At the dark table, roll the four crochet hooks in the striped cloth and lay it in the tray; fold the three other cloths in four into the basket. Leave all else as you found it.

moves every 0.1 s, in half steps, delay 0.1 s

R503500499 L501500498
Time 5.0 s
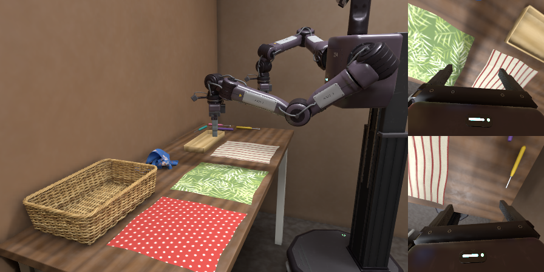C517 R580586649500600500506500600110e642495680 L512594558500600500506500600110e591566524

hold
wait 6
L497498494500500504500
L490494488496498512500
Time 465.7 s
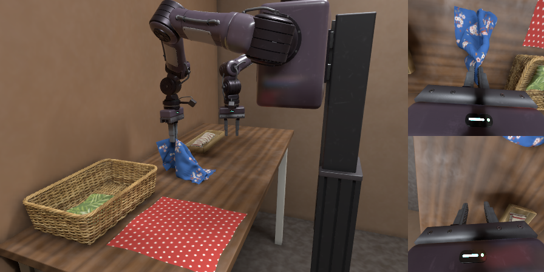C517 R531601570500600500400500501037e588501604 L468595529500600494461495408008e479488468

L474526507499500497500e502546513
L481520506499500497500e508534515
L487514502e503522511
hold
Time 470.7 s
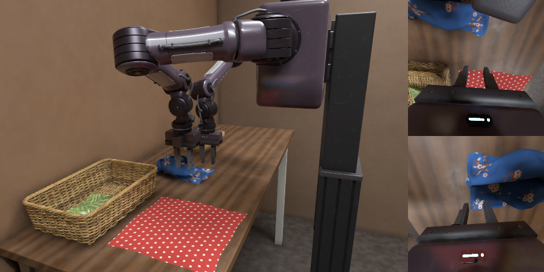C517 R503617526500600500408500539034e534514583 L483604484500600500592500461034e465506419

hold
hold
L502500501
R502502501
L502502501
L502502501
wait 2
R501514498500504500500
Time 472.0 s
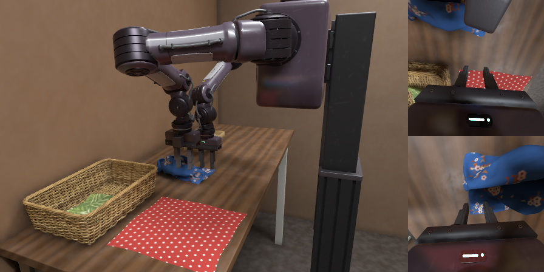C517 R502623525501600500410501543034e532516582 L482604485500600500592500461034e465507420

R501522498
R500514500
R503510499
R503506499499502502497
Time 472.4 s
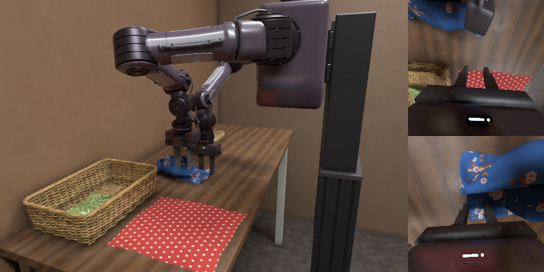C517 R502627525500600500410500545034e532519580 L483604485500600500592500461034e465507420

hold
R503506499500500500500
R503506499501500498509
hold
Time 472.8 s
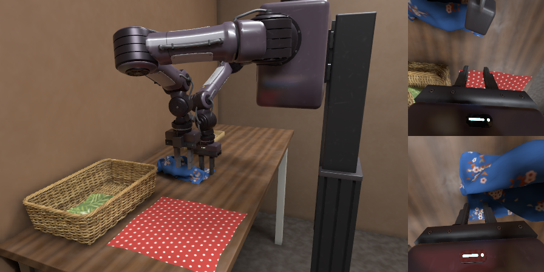C517 R502627525500600500411500545031e532520580 L483604485500600500592500461034e465507420

R503506499500500500500
hold
hold
hold
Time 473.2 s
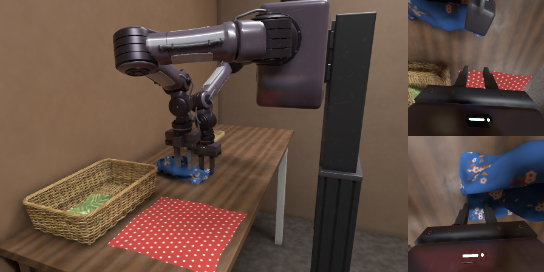C517 R502627525500600500411500545033e532520580 L483604485500600500592500461034e465507420

hold
R502506501500500500495
hold
R499506502
R498506504
R495506504
R495506504500500500495
R495506504
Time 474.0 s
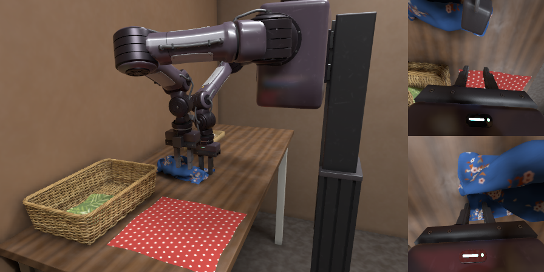C517 R501627525500600500411500545023e532520580 L483604485500600500592500461034e465507420

R495506504500500500495
R495506504
R496506503501500498495
R496506503
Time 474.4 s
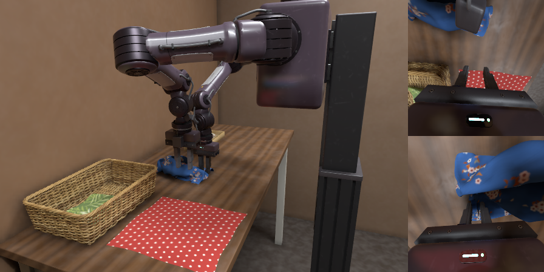C517 R499627526500600500411500545013e532520580 L483604485500600500592500461034e465507420

R496506503500500500496
R496506503
R498506504500500500497
hold
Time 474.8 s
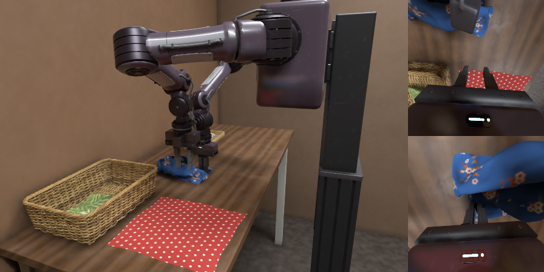C517 R498627526500600500411500545002e531519580 L483604485500600500592500461034e465507420

hold
hold
R501504503502500501497
R503500504 L503502504
R504492505 L503504506
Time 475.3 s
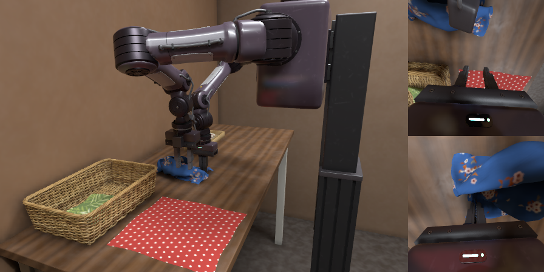C517 R498627526500600500411500545002e531519580 L483604485500600500592500461034e465507420

R508480506500500500504 L507506508
R511472508 L510508512
R513470514 L510510516
R513474518500498500500 L510512519
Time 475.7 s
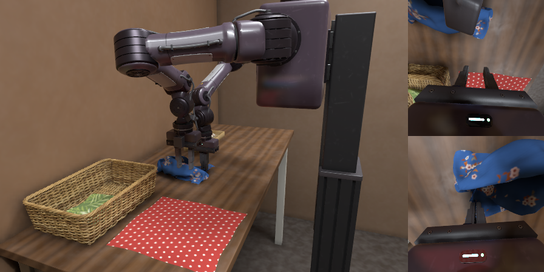C517 R500623528500600500411500545002e533517582 L483605487500600500592500461034e465507422

R516478522500496500500 L511512522
R517482527500496500500 L510512523
R520484531500496500500e524476524 L510512523
R520486531500494500500 L513512523
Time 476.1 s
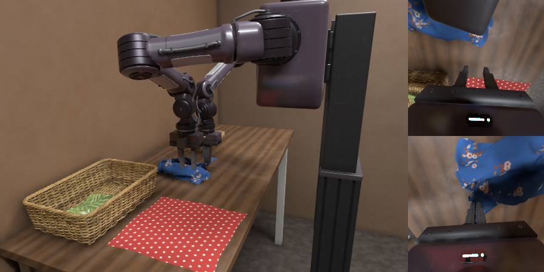C517 R503618533500600500410500543002e538513587 L485607492500600500592500461034e465510427

R520488531500494500500 L511514522
R517490532500496500500 L512514524
R516494533 L513514527
R516500533500498500500 L514516530
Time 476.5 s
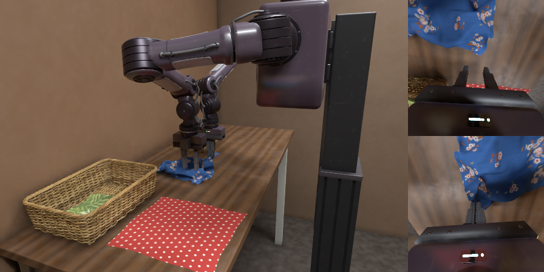C517 R507615540500600500408500539002e544509592 L488610497500600500592500461034e466512433

R515504532 L514516530
R511504531 L513514527
R508504524 L510510521
R506504514 L507508513
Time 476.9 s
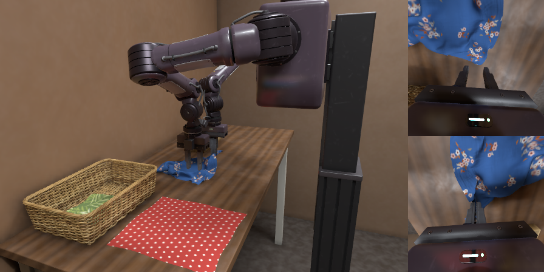C517 R510615547500600500408500539002e551508596 L490613504500600500592500461034e467515441

R503502506 L504504505
R502502501
L501502498
hold
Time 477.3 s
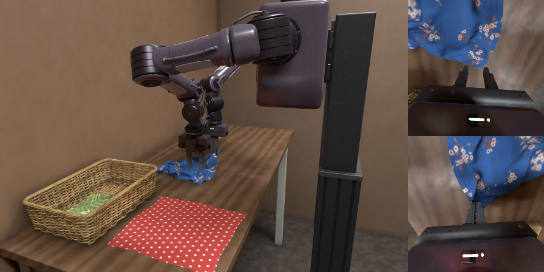C517 R510615550500600500408500539002e553508597 L491614506500600500592500461034e468516443

hold
hold
L509510500499502502497e502498510
L515524501499506502500
L521536502501510503500
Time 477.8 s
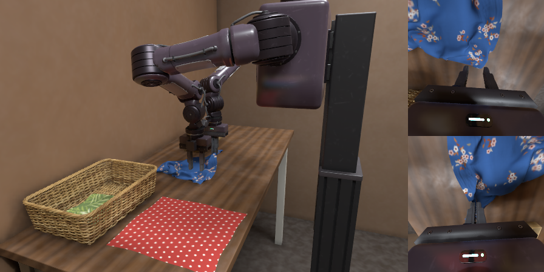C517 R510615550500600500408500539002e553508597 L492616506500600500592500460034e468516443

L528544503502512501500
L523540503502512501500
L515532501502508501500
L509524500
